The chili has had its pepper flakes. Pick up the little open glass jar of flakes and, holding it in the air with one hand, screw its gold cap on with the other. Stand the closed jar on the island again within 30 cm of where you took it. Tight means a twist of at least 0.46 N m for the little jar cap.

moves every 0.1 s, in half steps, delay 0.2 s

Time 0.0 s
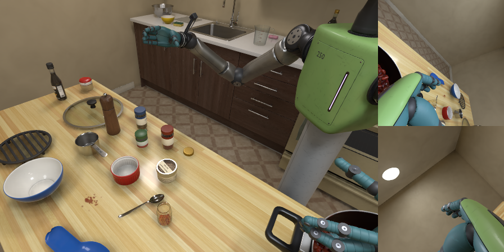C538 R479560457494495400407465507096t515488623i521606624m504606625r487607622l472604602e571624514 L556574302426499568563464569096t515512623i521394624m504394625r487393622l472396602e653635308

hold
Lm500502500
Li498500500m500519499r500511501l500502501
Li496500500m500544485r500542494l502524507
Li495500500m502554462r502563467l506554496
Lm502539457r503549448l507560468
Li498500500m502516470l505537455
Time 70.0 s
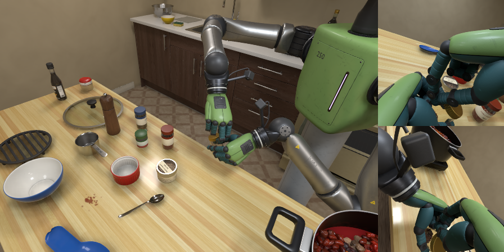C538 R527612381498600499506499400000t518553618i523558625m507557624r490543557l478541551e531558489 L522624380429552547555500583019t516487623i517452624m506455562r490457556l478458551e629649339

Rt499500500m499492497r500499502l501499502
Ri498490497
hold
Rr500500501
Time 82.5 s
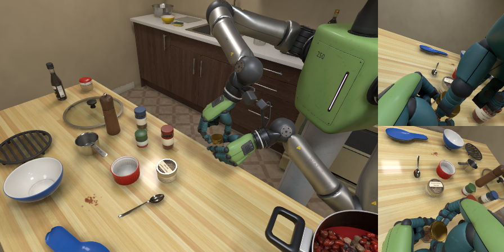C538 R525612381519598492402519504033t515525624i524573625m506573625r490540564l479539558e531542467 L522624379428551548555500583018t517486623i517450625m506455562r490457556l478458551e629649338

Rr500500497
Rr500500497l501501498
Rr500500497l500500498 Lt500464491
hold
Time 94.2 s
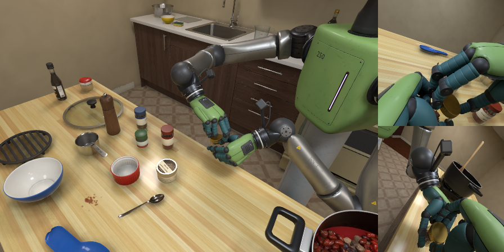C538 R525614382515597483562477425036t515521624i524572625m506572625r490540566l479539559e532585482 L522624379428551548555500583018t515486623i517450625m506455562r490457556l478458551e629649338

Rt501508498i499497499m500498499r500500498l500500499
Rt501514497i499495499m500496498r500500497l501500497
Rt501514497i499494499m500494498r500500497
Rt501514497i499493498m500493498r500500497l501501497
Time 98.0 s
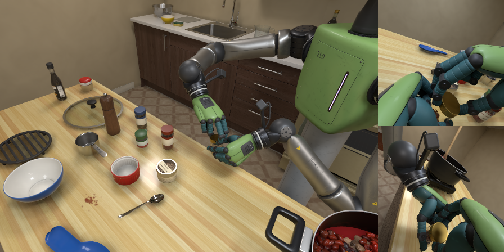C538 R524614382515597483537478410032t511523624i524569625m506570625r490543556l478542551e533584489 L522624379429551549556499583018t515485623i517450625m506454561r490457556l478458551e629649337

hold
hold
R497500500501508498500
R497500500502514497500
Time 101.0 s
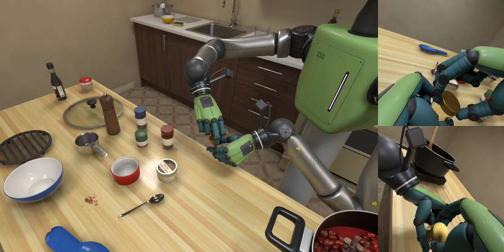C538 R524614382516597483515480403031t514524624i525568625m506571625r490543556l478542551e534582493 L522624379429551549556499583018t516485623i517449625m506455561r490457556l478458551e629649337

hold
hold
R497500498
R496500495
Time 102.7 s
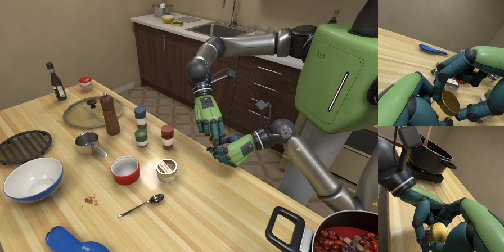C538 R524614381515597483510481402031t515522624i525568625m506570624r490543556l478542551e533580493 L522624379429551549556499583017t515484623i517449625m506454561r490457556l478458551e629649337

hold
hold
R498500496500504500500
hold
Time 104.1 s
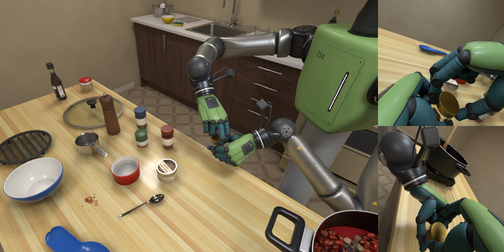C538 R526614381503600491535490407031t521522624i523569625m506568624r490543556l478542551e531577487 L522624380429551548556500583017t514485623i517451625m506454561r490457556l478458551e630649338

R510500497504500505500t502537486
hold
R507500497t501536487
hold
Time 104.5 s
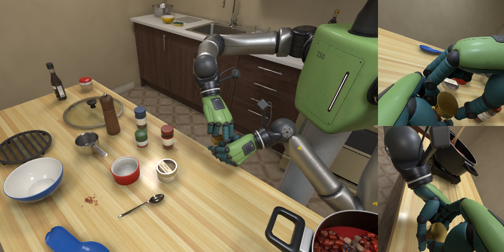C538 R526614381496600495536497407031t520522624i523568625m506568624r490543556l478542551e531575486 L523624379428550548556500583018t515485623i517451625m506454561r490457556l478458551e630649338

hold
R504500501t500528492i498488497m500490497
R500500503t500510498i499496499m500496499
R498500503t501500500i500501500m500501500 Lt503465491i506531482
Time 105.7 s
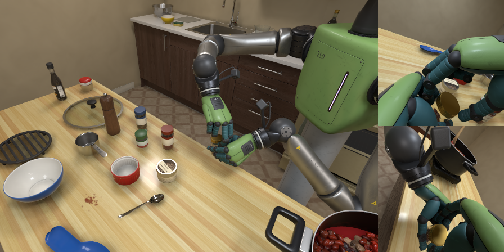C538 R526613381497600495536497407043t517516624i523575625m506574624r490541559l478541553e531575487 L522624379428551548555500583017t515485623i517450625m506455561r490457556l478458551e629649338

R499452504500502500500t499498500i500503500m501510500r500498503l500500503
R494446515492516497500t499497500i500503500m500504500r500498504l500500503
R486450527485532494500t499496500i500504500m500499500 L498502496498498499500
R478462538477546491500i500504500r500500502 L492506477498486496500t505465491
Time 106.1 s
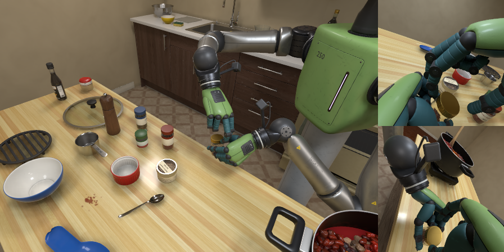C538 R526605383497600493532494405053t515514624i523579625m507585625r490539563l478540558e531571489 L522624379428551548555500583017t515485623i517450625m506455561r490457556l478458551e629649338

R473478542471554489500t500497500i500504500m500499500r500501501 L484512450498474496500e490500510
R472484546468560487500t500497500m500501500r500501501 L477518432497464493500e474494489
R472486546469562488500i500502500 L474522426496460492500e468492490
R471486545469562488500t500497500i500503500m500503500 L478534438496470495500e488496496
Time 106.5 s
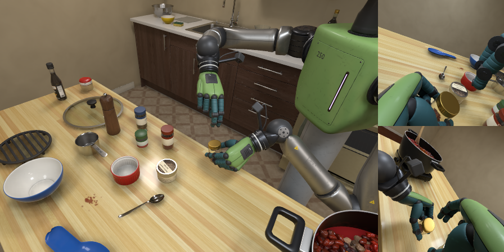C538 R520599391498596473492473404058t515510624i523584625m507584625r490540565l478539559e538573508 L519626369423554534540500592017t516485623i517450625m506455561r490457556l478458551e626649338

R474484548468562487500m500502500 L485544455498484496500e509500494
R475484546468560487500t500497500i500503500m500503500 L491546471e519500491
R473486545469560488500 L494540484500498500500e519500491
R473486545469562488500t500496500i500504500m500504500 L499524492
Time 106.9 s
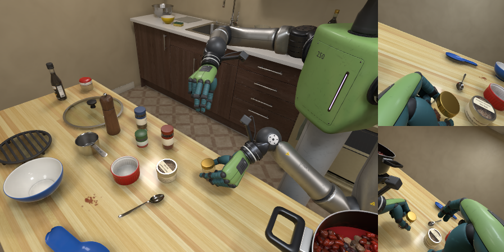C538 R514595401489588453449455427064t515507624i523587625m507586625r490540566l478539559e549576524 L515635358421557522527500596017t516485623i517450625m506455561r490457556l478458551e627648336

R473484545468562487500t500498500i500502500m500502500 L500508497
R472484544468562487500t500496500i500504500m500504500
R472486544468562490500t500498500i500501500m500501500
R473486542468562490500t500496500i500504500m500504500
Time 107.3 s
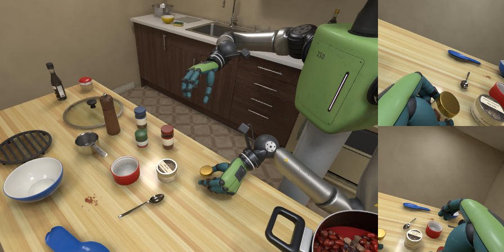C538 R508591410473576442420448470071t515504624i523590625m507590625r490540566l478539559e556586528 L514638357420557522526500596017t516485623i517450625m506455561r490457556l478458551e628648335

R475486539471560489500t500498500i500501500m500502500
R481490531478548489500t500497500i500503500m500503500
R485494521484534491500
R491496513491522496500
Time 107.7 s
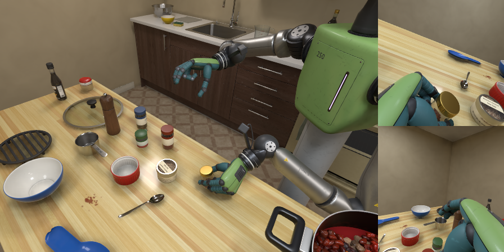C538 R502587419453566441413453516078t515501624i523593625m507593625r490540566l478539559e556594524 L514638357420557522526500597017t516485623i517450625m506455561r490457556l478458551e628648336

R495498507495512497500
R499500502498506499500
hold
hold
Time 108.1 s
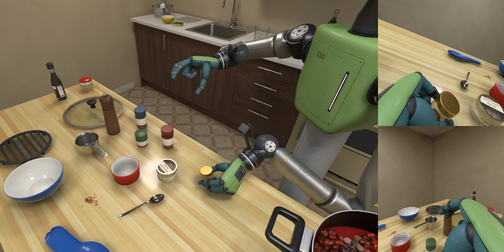C538 R501586421448564443415456528080t515499624i523594625m507594625r490540566l478539559e554597521 L514638357420557521526500597017t516485623i517450625m506455561r490457556l478458551e628648336

hold
L500502500
L500506500
L502510501500500503500
L502512501
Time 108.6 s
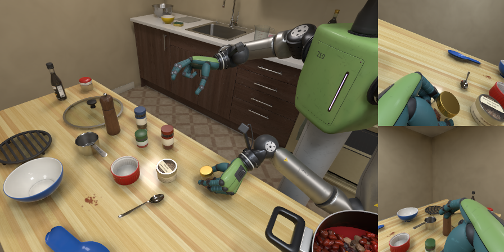C538 R501587421448564444415456528080t515499624i523594625m507594625r490540566l478539559e554597521 L514639357420557522526500596017t516485623i517450625m506455561r490457556l478458551e629648336

L501512498500500503500
L500510500
L500510500
L500500500
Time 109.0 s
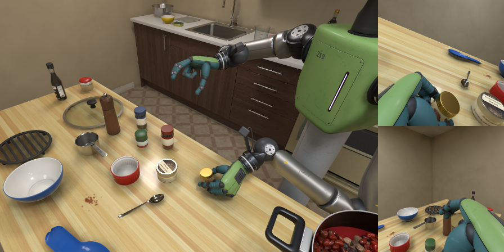C538 R501587421448564444415456528080t515499624i523594625m507594625r490540566l478539559e554597521 L514641357419555522526500597017t516485623i517450625m506455561r490457556l478458551e631649336

hold
hold
hold
hold
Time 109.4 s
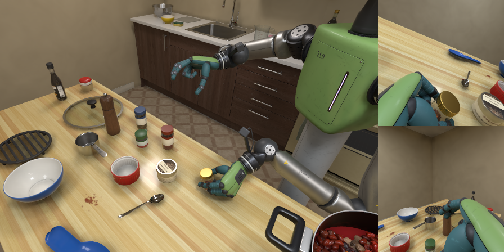C538 R501587421448564444415456528080t515499624i523594625m507594625r490540566l478539559e554597521 L514641357419555522526500596018t517485623i517450625m506455561r490457556l478458551e631649336

hold
Lt501473495i504524488m500500501
L503500500t500491499i501509497
Lt500501500i500500499m500500501
L504500498i500501499m500500499
L506500499t500501500i500500499m500500499
L506500502t500501500i500498500
L506500502t500504500i500493500m500500502r500501501l500501501
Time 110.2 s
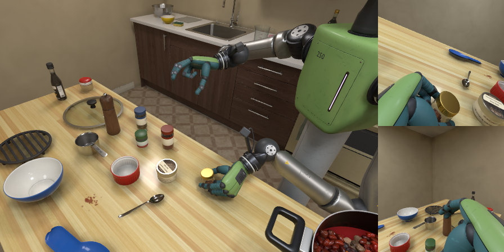C538 R501587421448564444415456528080t515499624i523594625m507594625r490540566l478539559e554597521 L515641357419555522526500596022t517488623i517448625m506455561r490457556l478458551e632649336

L506500502t499508500i499480500m500502508r500501502l501503503
L505500503t499511501i499475501m500502509r500502506l501503504
Lt499500501i499487501m500501505r500501504l501501505
L500500503t499501501i499491500m500500506
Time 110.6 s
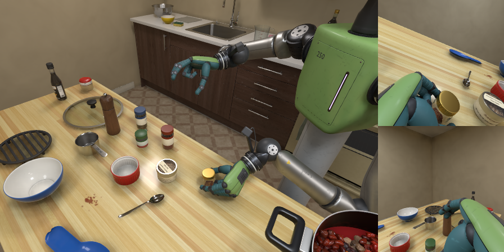C538 R501587421448564444415456528080t515499624i523594625m507594625r490540566l478539559e554597521 L517641358419555522526500596038t516496624i516430625m506457568r490459559l478461553e633649336

Lt499505500i499490500r500500502l501500502
Lt500513500i500485500l500500502
Lt500509500i500489500r500500502
Lt500503500m500500501r500500502l500500502
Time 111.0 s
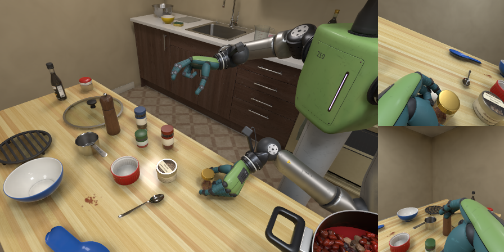C538 R501587421448564444415456528080t515499624i523594625m507594625r490540566l478539559e554597521 L517641358419555522526500596052t515503625i515415626m506457573r490459562l479461557e633649336

Lt500497500r500500502
Lt500496500r500500502
Lt500496500r500500502
Lt500496500
Lt500496500
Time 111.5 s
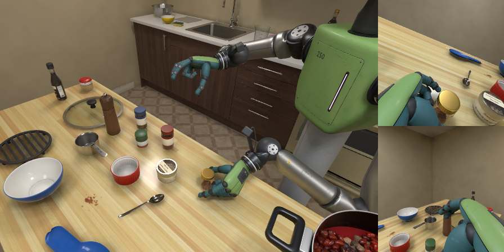C538 R501587421448564444415456528080t515499624i523594625m507594625r490540566l478539559e554597521 L517641358419555522526500596054t515502625i515410626m506457574r490459566l478461559e633649336

Lt500496500
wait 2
L503498500
L518488495
L533478491
L542470488
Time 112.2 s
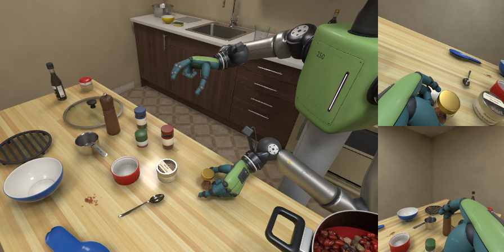C538 R501587421448564443415456528080t515499624i523594625m507594625r490540566l478539559e554597521 L518640358419555522526500596049t515498625i515410626m506457574r490459566l478461559e634649336

L542464488e523496482
L545452488e515494482
L545442488e508496486
L541438490e500496490
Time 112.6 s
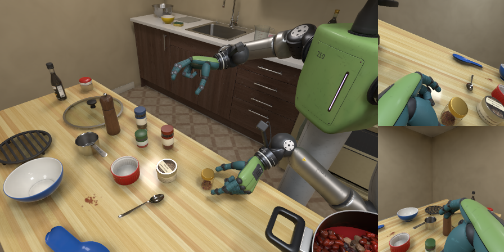C538 R501587421448564443415456528080t515499624i523594625m507594625r490540566l478539559e554597521 L528631355419555522526500596049t515498625i515410626m506457574r490459566l478461559e639648332

L536442491e490498493
L527452492
L516470494
L507486497
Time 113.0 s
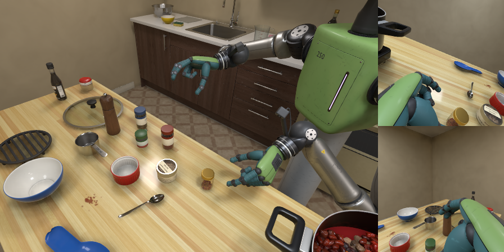C538 R501587421448564443415456528080t515499624i523594625m507594625r490540566l478539559e554597521 L536619353419555522526500597049t515498625i515410626m506457574r490459566l478461559e637648331

hold
hold
hold
hold
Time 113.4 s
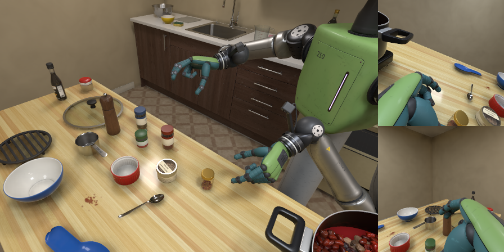C538 R501587421448564444415456528080t515499624i523594625m507594625r490540566l478539559e554597521 L537617352419555522526500597049t515498625i515410626m506457574r490459566l478461559e637648331

hold
hold
hold
hold
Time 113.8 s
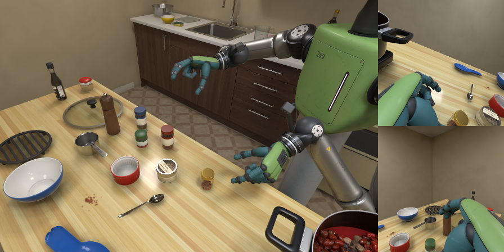C538 R501587421448564444415456528080t515499624i523594625m507594625r490540566l478539559e554597521 L537617352419555522526500597049t515498625i515410626m506457574r490459566l478461559e637648331

hold
hold
hold
hold
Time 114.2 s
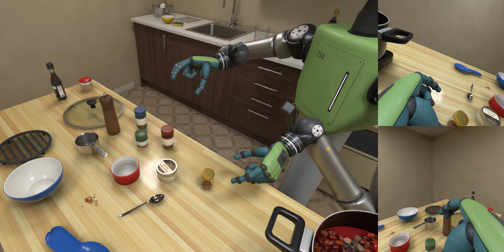C538 R501587421448564444415456528080t515499624i523594625m507594625r490540566l478539559e554597521 L537617352419555522526500597049t515498625i515410626m506457574r490459566l478461559e637648331

done
